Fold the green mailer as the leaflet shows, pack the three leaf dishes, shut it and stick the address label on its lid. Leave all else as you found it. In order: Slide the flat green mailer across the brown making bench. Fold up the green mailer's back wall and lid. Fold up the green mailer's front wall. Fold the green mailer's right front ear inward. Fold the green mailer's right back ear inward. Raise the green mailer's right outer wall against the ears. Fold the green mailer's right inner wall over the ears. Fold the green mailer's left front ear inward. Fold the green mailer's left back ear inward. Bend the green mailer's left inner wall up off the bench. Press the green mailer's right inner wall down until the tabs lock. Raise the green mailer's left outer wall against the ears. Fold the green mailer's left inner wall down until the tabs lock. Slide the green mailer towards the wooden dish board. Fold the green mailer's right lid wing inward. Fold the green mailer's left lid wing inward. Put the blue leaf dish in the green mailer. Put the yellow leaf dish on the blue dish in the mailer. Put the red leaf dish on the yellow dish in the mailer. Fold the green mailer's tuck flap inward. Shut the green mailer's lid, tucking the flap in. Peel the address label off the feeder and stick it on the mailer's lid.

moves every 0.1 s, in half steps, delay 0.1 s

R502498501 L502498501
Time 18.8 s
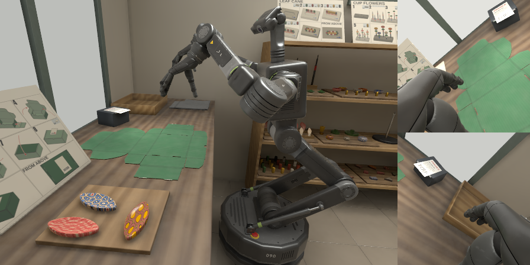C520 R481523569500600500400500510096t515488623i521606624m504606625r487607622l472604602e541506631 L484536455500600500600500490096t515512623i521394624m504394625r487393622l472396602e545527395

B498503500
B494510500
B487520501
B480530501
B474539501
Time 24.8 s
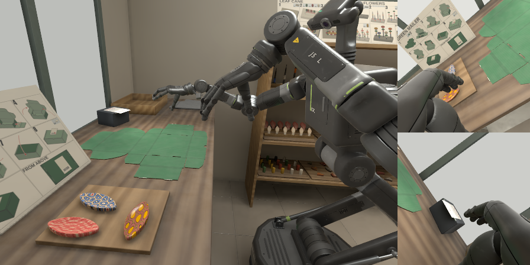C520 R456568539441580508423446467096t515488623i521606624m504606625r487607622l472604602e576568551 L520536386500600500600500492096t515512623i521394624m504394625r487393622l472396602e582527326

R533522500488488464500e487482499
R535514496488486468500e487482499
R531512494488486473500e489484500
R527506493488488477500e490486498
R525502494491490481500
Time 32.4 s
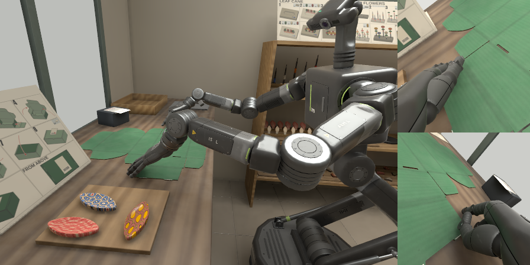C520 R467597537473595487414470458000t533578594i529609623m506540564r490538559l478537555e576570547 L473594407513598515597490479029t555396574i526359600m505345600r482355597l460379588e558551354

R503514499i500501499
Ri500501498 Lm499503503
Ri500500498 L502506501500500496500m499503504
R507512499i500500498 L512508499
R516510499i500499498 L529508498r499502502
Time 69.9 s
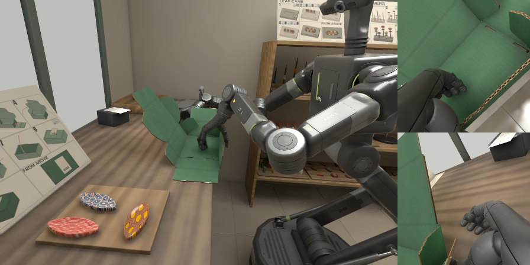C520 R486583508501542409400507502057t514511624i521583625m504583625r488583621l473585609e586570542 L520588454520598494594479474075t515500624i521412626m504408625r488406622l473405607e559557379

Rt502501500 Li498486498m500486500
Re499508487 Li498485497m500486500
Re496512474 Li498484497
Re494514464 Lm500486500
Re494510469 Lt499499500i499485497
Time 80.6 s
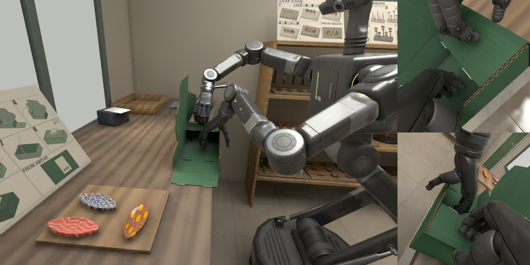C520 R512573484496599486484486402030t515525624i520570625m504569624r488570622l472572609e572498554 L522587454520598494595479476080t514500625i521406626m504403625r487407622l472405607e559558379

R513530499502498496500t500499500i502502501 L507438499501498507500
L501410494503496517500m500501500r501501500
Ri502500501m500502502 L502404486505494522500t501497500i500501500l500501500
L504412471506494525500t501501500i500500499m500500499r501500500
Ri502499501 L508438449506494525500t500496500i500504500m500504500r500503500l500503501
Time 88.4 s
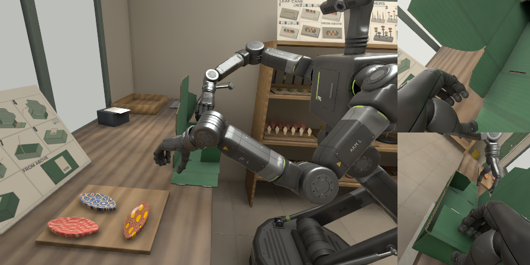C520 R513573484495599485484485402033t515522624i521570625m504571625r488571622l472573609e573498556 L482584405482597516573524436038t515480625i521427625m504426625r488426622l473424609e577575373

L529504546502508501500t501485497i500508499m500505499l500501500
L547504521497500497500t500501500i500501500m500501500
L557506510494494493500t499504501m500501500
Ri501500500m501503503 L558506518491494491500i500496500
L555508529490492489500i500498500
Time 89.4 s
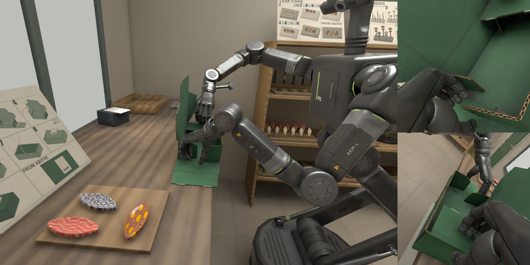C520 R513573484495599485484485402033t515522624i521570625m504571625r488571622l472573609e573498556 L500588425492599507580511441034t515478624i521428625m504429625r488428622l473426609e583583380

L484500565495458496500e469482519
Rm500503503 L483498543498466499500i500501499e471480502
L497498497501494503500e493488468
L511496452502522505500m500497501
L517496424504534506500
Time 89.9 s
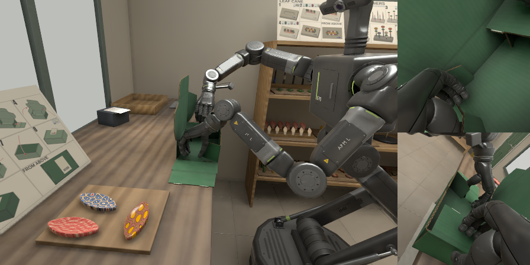C520 R513573485495599485484484403034t515522624i521572625m504572625r488571622l472573609e573498556 L499588434492600503591508459034t515478624i521429625m504430625r488428622l473426609e578580383

L513494418505526509500
Ri500499501 L502492418508500512500
L494490425508482512500m500501499
L495494454506480507500
hold
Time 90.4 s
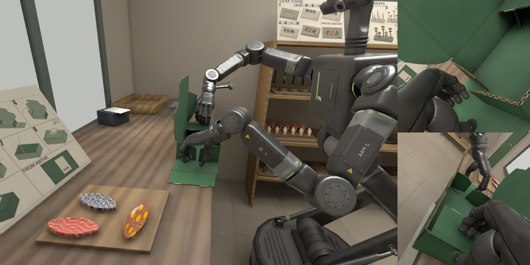C520 R513573485495599485484485403033t515522624i521571626m504571625r488571622l472573609e573498556 L500586416484598508587518454034t515478624i521429625m504428625r488428622l473426609e586581368

Ri501500500
hold
hold
R510524498 L469494471495502491500
R510520498 L441490442490504482500
L418488423487504476500
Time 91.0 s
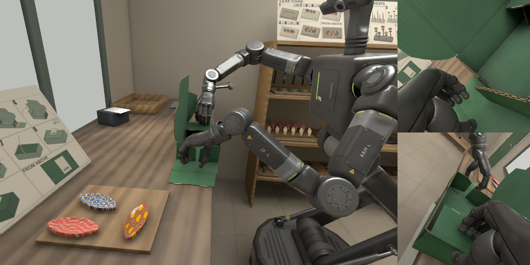C520 R513573485495599485484485403033t515522624i521571626m504571625r488571622l472573609e573498556 L499586414485599508588517456034t515478624i521429625m504429625r488428622l473426609e586580367

L421496431487504475500
R510520498 L428508445485502471500
L442520463483500470500
Ri500499499 L465534480486500478500
L488540492492500488500
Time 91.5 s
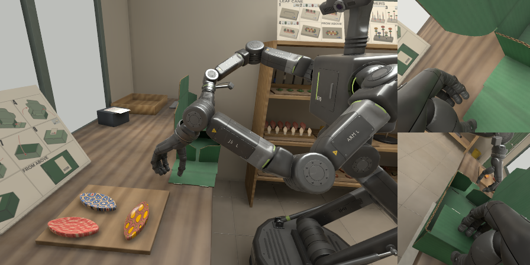C520 R513573485495599486484485402033t515522624i522571626m504571625r488571622l472573609e573498555 L482587399508600496588492453034t515478624i521429625m504429625r488428622l473426609e568564368

Ri499499499 L516532494
Ri499501500 L539520496
L556520493i500499501
L560518494499500497500t500501500i500501501m500498501r500499500l500499500
R511526496m501502502 L550500496500498500500
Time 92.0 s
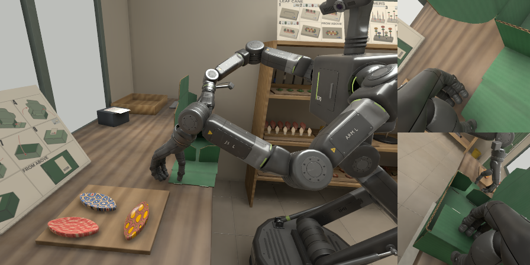C520 R513573485495599486484485402034t515522624i521571625m504572626r488571622l472573609e573497555 L484590397510599494588488454036t515478624i521425625m504429625r488428622l473426609e569565367

R508530497m501501502 L542480499502496505500t500504500i501503500m500496500r500496500l500496500
L548472502505492513500t500505500i501503500m500497499r500496500l500496500
L561472501509488524500t500503500i501503500m500498500
R508528501i500501501 L572482502511486529500t500505500i500497500m500495500r500495500l500495500
L573486503513488530500t500502500i500498499m500498500r500498500l500498500
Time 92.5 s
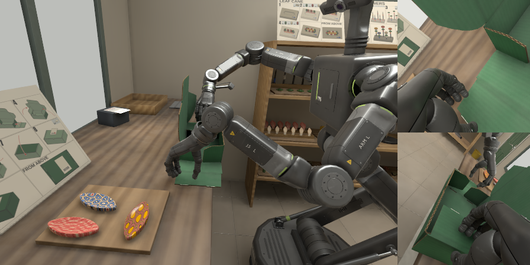C520 R513574484495599485485485402033t515522624i521570625m505571625r488571622l472573609e573498555 L495586397501600498591498458043t515482624i521425626m504424625r488424622l473422609e580572361

Rm500502504 L571486504513488530500t500507500i500492500m500494500r500494500l500495500e599548481
L572488502513486530500t500502500i500498500m500499500r500499500l500499500
Ri501501501m499502503 L573488503513486530500t501506500i500494500m500494500r500494500l500494500
L567488502512488527500t501506500i500494500m500494500r500494500l501496500
L545492503507492519500
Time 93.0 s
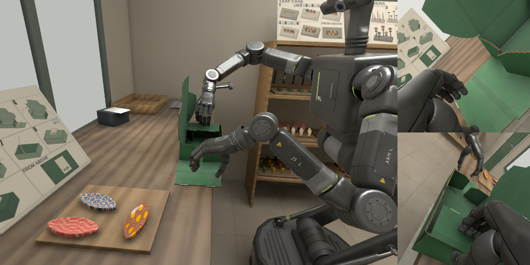C520 R513573484495599485484485402033t515523624i521571626m504571625r488571622l472573609e573498556 L511583397475597507592526470054t515488624i521419626m504418625r488418622l472416609e604583356

L519496502t500503500l500499500
Ll500498500
hold
Ll500499500
Ri500500499
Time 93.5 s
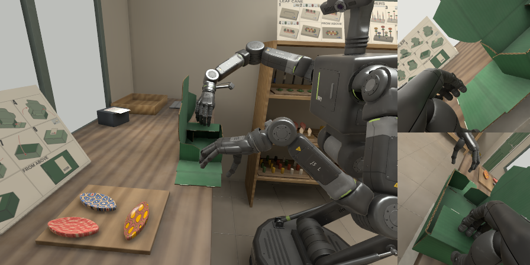C520 R513573484495599485484485402033t515523624i521571626m504571625r488571622l472573609e573498556 L517581397467594509590534474065t515493624i521413626m504413625r488413622l473411609e613586356

L497500501
L497500503
Rm500502503
hold
L497500501
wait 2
R506536501m501502503 L539518496502498510500t500505500i500495500m500495500r500495500l500496498
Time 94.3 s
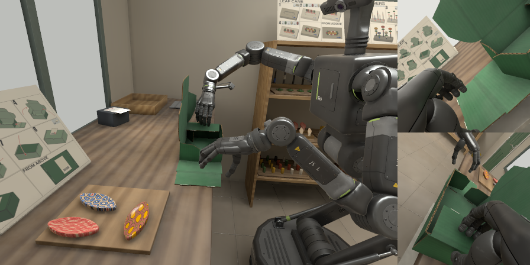C520 R513573484495599485485485402033t515523624i521571625m504571625r488571622l472573609e573498556 L517582398467594509590534474065t515494624i521413626m504413625r488413622l473411609e612586356

R506540501 L579538490506496520500t500503500i500497500m500496500r500496500l500497499
L603560485508500530500t500508500i500492500m500492500r500492500l499493497
R508540501m500503504 L595570484510504535500t500503500i500497500m500497500r500497500l499496498
Ri500500501 L575586486510506535500t500507500i500493500m500493500r500493499l499493497
L553594489511506538500t500503500i500497500m500497500r500497499l500495498
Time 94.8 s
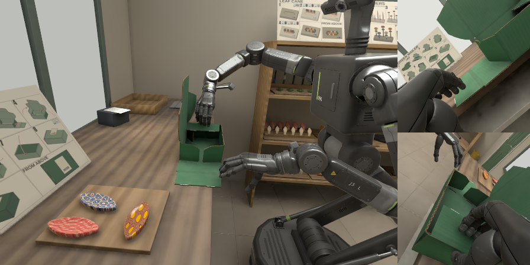C520 R513574484494599485484484403033t515523624i521571625m504571625r488571622l472573609e573499556 L534592395449585515581553476080t515500625i521406626m504406625r488405622l473408608e644586356

Ri500500501m500503504 L518600495511502538500t500507500i500493500m500492500r500492500l499491496
L488596501510498535500t500503500i500497500m500497500r500497500l500496498
L452570504508498530500t500504499i500496499m500495500r500495500l500496498
L433530507505500522500m500498500r500499500
L445472501503504508500
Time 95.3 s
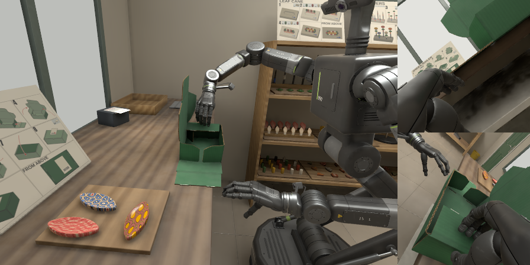C520 R513574484495599484484484403033t515523624i521571625m504571625r488571622l472573609e573499556 L533611394428566522563575480095t515508624i521398625m503398626r488397622l472399604e656582356

L471424500498508495500t500500501i500501500m501501499r500501500l500501500
Rm500504504 L488394501496512485500m501501500
L492388507493516481500t500497501i500503501m500502500r500502500l499500500
L487392518492522479500t500495501i500503501r500502500l500501501
L484400530488528477500t500489502i499506501m500501500r500503500l500502502e416446418
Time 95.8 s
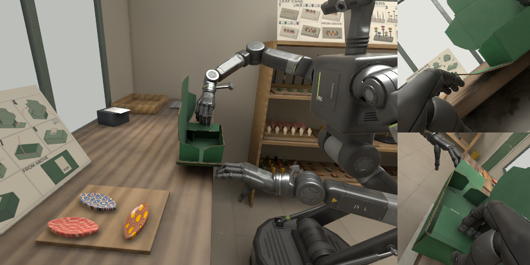C520 R513573484495599484484484403033t515523624i521570625m504570625r488571622l472573609e573499556 L528593395434571526566571473092t515507625i521400626m504401626r488399622l472399604e647579348

L479412541487532475500t501477503i499512502m500504500e392436418
Ri500501500m500505504 L477422551487534476500t501473501i500511501m500507500r500504500l500503501e378426425
L471436555488536479500t502466497i500515500m500510500l500502501e372422439
L464448554487536481500t501475495i501511499m500508500r500504500l500502501
Ri500502501m500506504 L459462552490538484500t501486494i501506498m500508499r500502500
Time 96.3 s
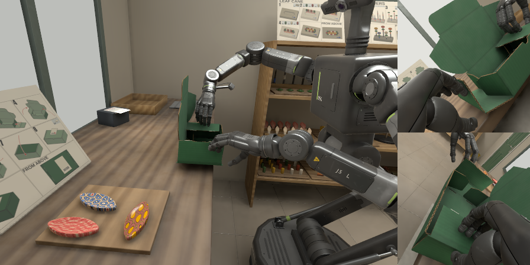C520 R513574484495599485484484403032t515522624i521570625m504570625r488571622l472573609e573499556 L524575406457584532567554449039t516470626i519423627m504410626r488403622l472403606e622565330

L455470550490538489500t498514500i502502498m500516500r500518500l501521503
L455478546494540493500t498523502i502493499m500508500r500516500l501515503
Rm500506504 L459482541497542497500t499517502i501494499m500506500r500514500l500512501
L464486536501542498500t500512501i501488500m500496500r500500499l500497500
L467488533502542501500t500504500i500496500m500498500r500499500l500499500
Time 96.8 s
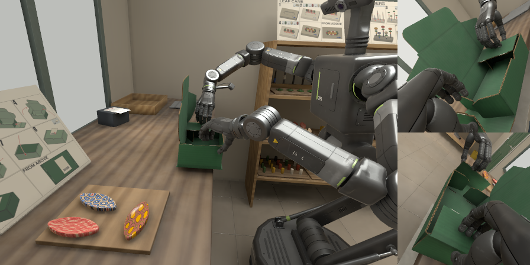C520 R513574484495599484484484403033t515522624i521571626m504571625r488571622l472573609e573499556 L516569416475589538550545426046t515484625i521423625m504423625r488422622l473420609e598557332

L469494534502542501500t500508500i500494501m500493500r500493500l500493500
L474500534502544501500t501503499i499499500m500497500r500497500l500497500
L475506535502544501500t501508499i499494500m500493500r500493500l500493499
L478508534502540501500t501507499i500494500m500494500r500494500l500495499
L484506526500526500500
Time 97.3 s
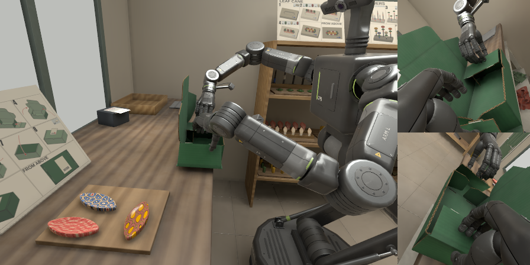C520 R513574484495599484484484403033t515522624i521571626m504571625r488571622l472573609e573499556 L510568424489588545521547414067t516496624i521414625m504414625r488414622l472411609e583560344

Li500498500
L497502503t499500500m500499500
L498504499500500500500t498498501
Lt498497501
Lt499496501
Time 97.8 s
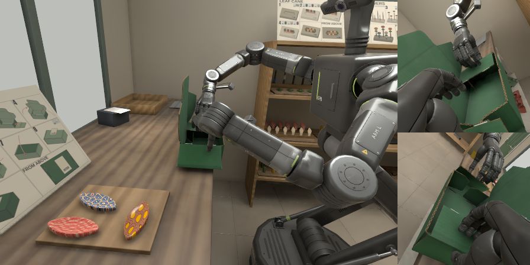C520 R513574484495599484484484403033t515522624i521571626m504571625r488571622l472573609e573499556 L509569426493588546514547413075t515501624i521411625m504411625r488410622l472409608e578560349

Ri499501500m500506505 Lt499495500
Lt499495500
L497500503t499495500
Ri500501500
L492492503494502499500t500494500i500504500m500503500r500503500l500503501
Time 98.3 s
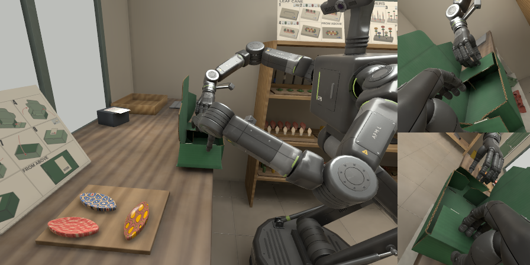C520 R513574484495599484485484403033t515522624i520571625m504571625r488571622l472573609e573499556 L509569426493588546514547413071t515497624i521411625m504411625r488410622l472409608e578560349

L486476502479506497500t501489500i500505500
Rm500507505 L481464502469510497500t501478499i500511500m500506499r500506500l500506501
Ri500499500 L478466505464512497500t501478498i500511500m500506499r500506500l500505500
L480482506467512500500t501483498i500511499m500508499r500507500l500506500
Rm500508505 L479496508471510506500t501487497i500511498m500510499r500505500l500504500
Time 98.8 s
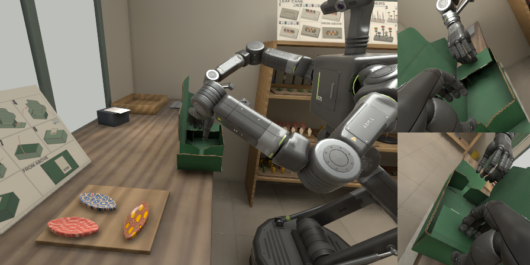C520 R513574484494599484485484403034t515522624i521572625m504571625r488571622l472573609e573499556 L506563426496596528508529405039t516474623i521423625m504418625r488417622l472416609e569553352

Ri501499500 L481506509474508510500t499508502i500501500m500500501r500501500l500501500
Ri501498500 L482514511473506512500m500502501r500505500l500504500
L484518510473506512500t499507502i500500501m500503501
L486522511475508513500r500505500l500504500
L488532508481506509500t500497500i500504500m500505500r500505500l500504500
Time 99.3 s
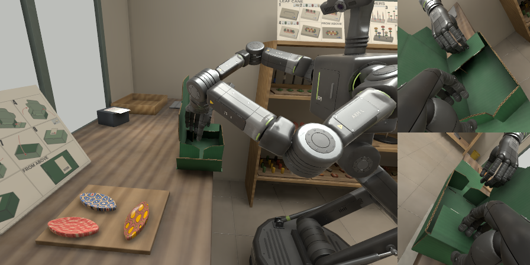C520 R513574484494599484484484403034t515522624i521572626m505571625r488571622l472573609e573499556 L502566427489599507501507400036t515478624i521428625m504425625r488425622l472422609e562547358

L490550507489504506500m500505500r500505500l500504500
Ri500497499m499508505 L492568503t500497500i500503500m500505500r500505500l500504500
L495578502t500495499m500501500r500504500l500505500
L497566501t501483496i500508499m500503499
L499540502t500498500i500501500m500501500
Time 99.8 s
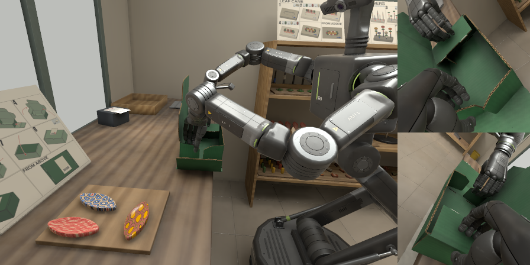C520 R513574484495599484484484403033t515522624i521571625m504571625r488571622l472573609e573499556 L500579428486599500498500400025t515472624i521433625m504431625r488432622l472429609e563550360

Ri500498500 Lt501492498i500505499m500504499
Lt499509502i500496501m500500501
Li500497501
Lt499505502i500499501m500501501r500502500l500503500
Lt500498500i500502500m500501500
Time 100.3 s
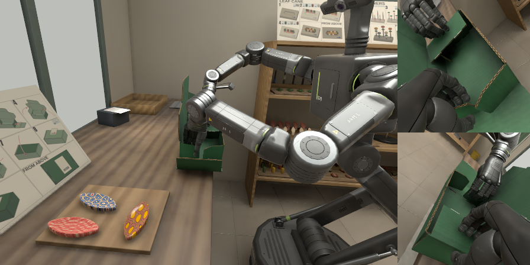C520 R513574484495599484485484403033t515522624i521571625m504571625r488571622l472573609e573499556 L501583428486599500498500400024t515472624i521433626m504433626r488432622l472430609e564552360

Lt500498500m500502500
Lt501495499i500503499m500502499r500503500l500503500
L499500502500498500500t501485496i500508498m500505498r500507500l500506500
Rm499509505 Lt500497500i500504500m500505500r500504500
Lt499500501i500502501r500505500l501506500
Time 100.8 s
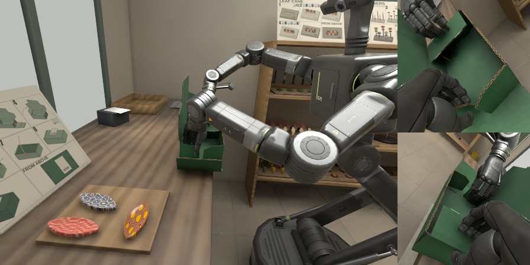C520 R513574484495599484485484403033t515522624i521571625m504571625r488571622l472573609e573499556 L501582428486599500499500400008t516462622i521440624m504437624r488439622l472437610e564552360

Lt499503502i500502501m500503501r500505500l501506500
Lt500499501i500504500m500505500r500505500l500506500
Ri500498500 Lt500497500i500505500m500505500r500505500l500506500
Lt500499500i500505500m500505500r500501500l500500499
Lt501500500i500505500m500505500
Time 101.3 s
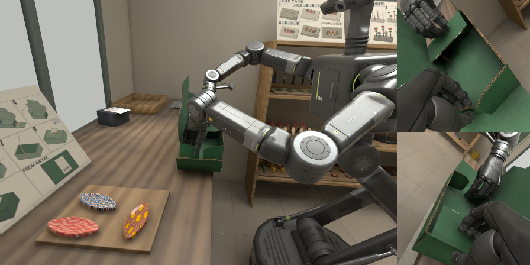C520 R513574484495599484485484403033t515522624i521571625m504571625r488571622l472573609e573499556 L501582428486599500499500400005t515465625i521445626m504444625r487444622l472443610e564552360

Lt501494498i500503499m500501499r500502499l501503499
Lt503477491i499510495m500505497r500504498l500502500
Ri500497500 Lt505463482i499517491m500509495r501506498
Lt506460477i499520489m501511494r501507497l501504499
Lt506462478
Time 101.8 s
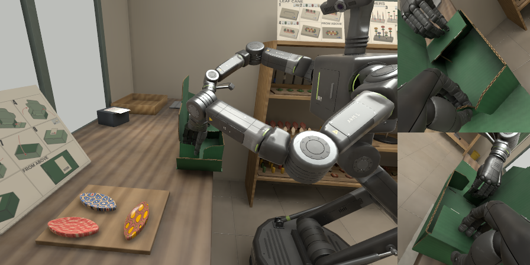C520 R513574484495599484485484403034t515522624i521571625m504571625r488571622l472573609e573499556 L501583429486599500499500400000t515460624i519449624m503446625r487444622l472443610e564552360

Rm500508505 Li500522488m501513493r501507497
Ll501504499
hold
hold
L496508498
R507538499m499509505r500501500l500501500 L496512500
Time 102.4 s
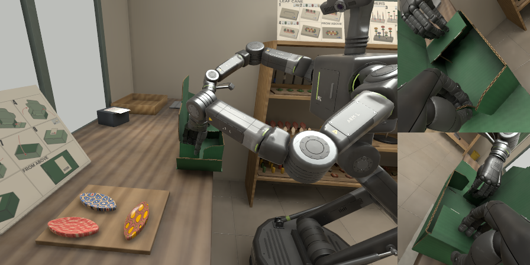C520 R513574484495599484484483403034t515522624i521571626m504571625r488571622l472573609e573499556 L501583429486599500498500400000t515460623i521449624m503447625r488445622l472444609e564552360

R507522499506498496500 L496514498
R506508496505498498500t500497500i499500500m500511505r500503500l500503500
R502504495492496499500i500502500m500512504r500504500l500504500 L497514497499498497500
R500506491479490497500t500499500i500503500m500510503r500501500l500501500
R494506493468488499500t500495500i500507500m500512501r500504500l500505500
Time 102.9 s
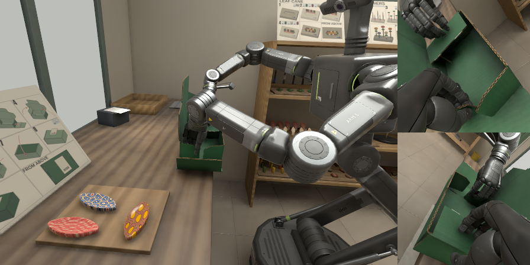C520 R514573484495598482486481403041t515520624i521572626m504580629r488575622l472576609e574499557 L501583429486599500498500400000t516460623i521449624m503447624r488446621l472445609e564552361

R492504494465488500500t500499500i500502500m500502499r499500500l500501500
R491506491462492501500t500494500i500506500m501504498r500506500l500505500
R490508489464496501500t500493500i500507500m501504497r500507500l500506500
R493506492475500502500m500501497 Lt504463478m502511494l501502499
Rt500496500i500504500m500496498
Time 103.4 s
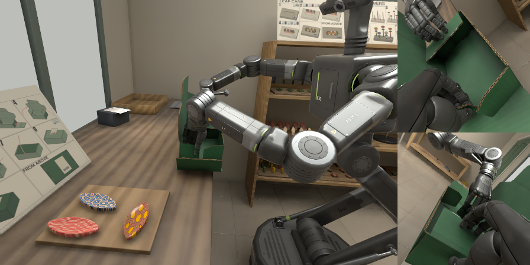C520 R512575482497589455493455411057t515512624i521581626m504589627r488581622l472583610e574515560 L501583429486599500498500400000t516460623i521449624m503447624r488446621l472446609e564552361

R500500496m500494499
hold
Rt500501500i500499500
Rr500498500l500499500
Rt501507500i500497500m500498500r500495500l500495500
R503498497t501509500
R505498498i500497499m500497499
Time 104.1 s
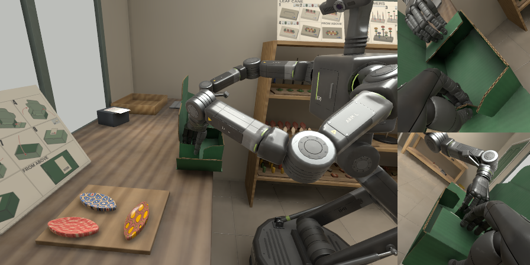C520 R511575482496588453493453412057t515511624i521581626m504583626r488581622l472583610e575518560 L501583429486599500499500400000t516459623i521448625m505447624r488446621l473446609e564552361

Rt501508499i500497499m500497499r500498500l500498500
Ri500498500r500497500l500498500
Rt500504499
Rt500502500i500500501
Rt500501500i500501500
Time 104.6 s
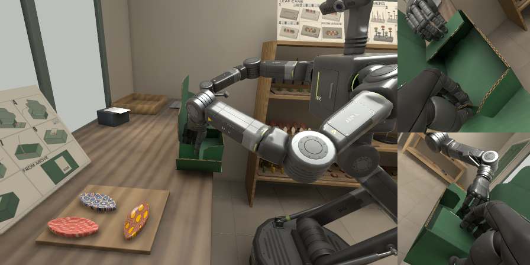C520 R512575482496588453493453412050t515515624i521578625m504581625r488576622l472578609e575517561 L501583429486599500499500400000t516459623i521448625m505447624r488447621l473446609e564552361

R500504491512500499500
R499508487525502498500t500501500
R499512482537502497500i500501500m500501501r500501500l500501500
R499516484541500497500t500501500i500499500m500499501r500504500l500504500
R499522487541500497500t500506500i500498500r500499500l500499500
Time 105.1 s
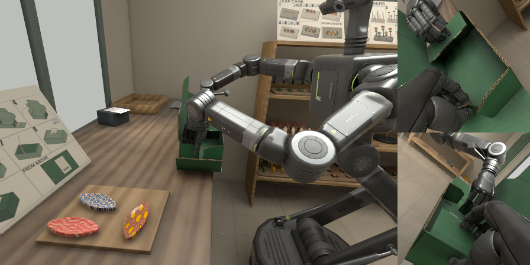C520 R512576481497593465492464407052t515512624i521579625m504580625r488576622l472578609e573512558 L501583430486599500499500400000t516459623i521448625m505447624r488446621l473446609e564552361

R500526491541500497500t501510500i500496500m500498500
R502528496537500497500
R502528501534500498500l500498500
R502524505525500498500m500499500
R501518507516500499500t500507499i500496500m500498500r500497500l500497500e493498486
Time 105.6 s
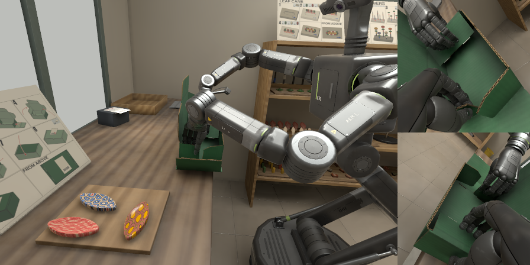C520 R512582481500600494491494401046t515516624i521576625m504579625r488575622l472577609e567501547 L501583429486599500499500400000t516459623i521448625m505447624r488446621l473446609e563552361

R502514510509500500500t500506499i500495499m500497500e499508502 Lt503463479i498523487m500510495r500504498
R501512512506500501500i500495500m500497500r500496500l501497500e501512507
R501510512504500500500t500504500i500495500m500497500r500498500l501497500
R501504512t500505500i500497500
R501502512i500497500m500498500r500499500l500497500
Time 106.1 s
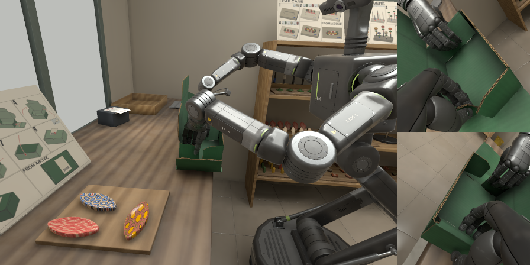C520 R512585483500600503491503400035t515523624i521572625m504575625r488571622l473573609e567501546 L501583429486599500498500400000t516459623i521448625m505447624r487446621l473446609e564552361

R501500512t500504500i500496500m500497500l500497500
Rt500503499i500495499l500497500
Rt500503499i500495499m500497500l500497500
R502498501t500504499i500494499m500497499r500498500
Rt500504499m500497499
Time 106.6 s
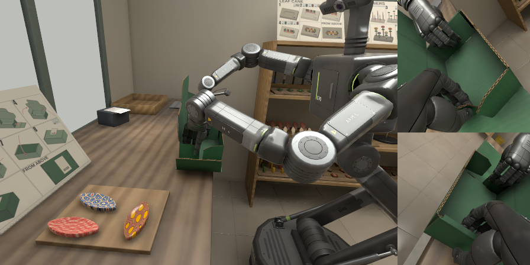C520 R512585485500600503491503400027t515529623i521570625m504572625r488571622l473568609e567501547 L501583429486599500498500400000t515459623i521448625m505447624r487446621l473446609e564552361

Rt500504499i500494499
R500498500t500504500i500494499m500497500r500498499l500499500 L502498501500500500500
Rt500505500i500493499m500497500
Rt501506499i500493499m500496500l500498500
Rt501509497i500492498m500496499r500499500l500497500
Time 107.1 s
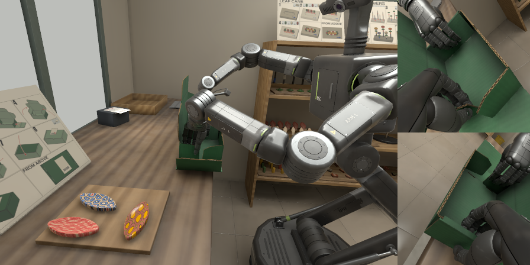C520 R512586485501600503491503400020t515533623i521567625m504569625r488568621l473567610e567501547 L500583429486599500498500400000t515460623i521448625m505447625r487446621l473446609e563552361

Rt501511497i500491498m500495499
R500498500497500501500t501512497i500490498 L503502497
R495500502495500502500t501513496m500495499r500499500 L504508495
R494502504t501515495i499489497m500494498l500498500 L505510494499498502500
R497502503497500501500t501516494i499488496m500493498r500498500 L504510495
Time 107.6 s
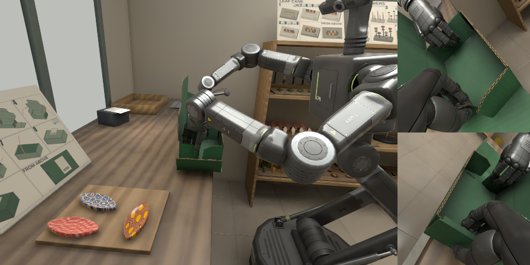C520 R511585485500600501491501400018t516533623i521566626m504568625r488568621l472564610e567502548 L501583429486599501498500400000t515459623i521448625m505447625r487446621l473446609e564552360

R499504502t502517494i499487496
R499512502
R501520503t502519493i500487496m500493498r500498499l500497499
R501528503t502520492i500486496 Lt503464479i498524487
R500532504t502522492m500493498
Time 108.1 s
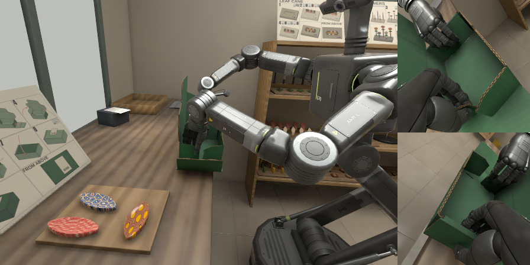C520 R511586485499600500492500400017t515533623i521565625m504567625r488567621l472563610e567503548 L501583429485599500499500400000t515459623i521448625m505447625r487446621l472446609e564552360

Ri499485496m500492498
Rt503524491i499485495
hold
Rt503526490i499484495m500492498r500498500
R501526507t503527489
R499518506t503528488
R497510507502500496500t503529487i500483494m501491497r500497500
R493500506502498496500
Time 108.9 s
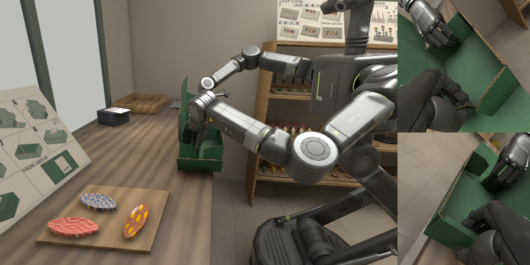C520 R511586485499600499492499400017t515533623i520564625m504565625r487566621l472562609e567504548 L501583429485599501499500400000t515460623i521449625m505447625r487446621l472446609e564552360

R491492505503498499500t504530487i499481494
R494492504t504531486i499481493r501496499
Rt504532485i499481493m500490497 L503510497
R502496501t504533484i499481493r500495499
hold
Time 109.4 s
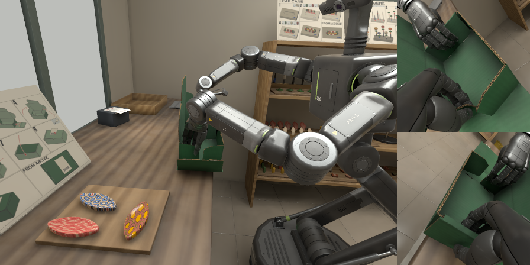C520 R509585486500600500494500400014t516534623i521563625m505564625r488565621l472562609e567504547 L501583429485599500499500400000t515460623i521448625m505447625r487446621l473446609e564552360

Rt504533483i499480492m500491496l501497500
Rt505536481i499478492m500489496r501495499
hold
R500496500t505537480i500479491m500490496r501495499l500497499
Ri501481491m500491497r500496499l500496499
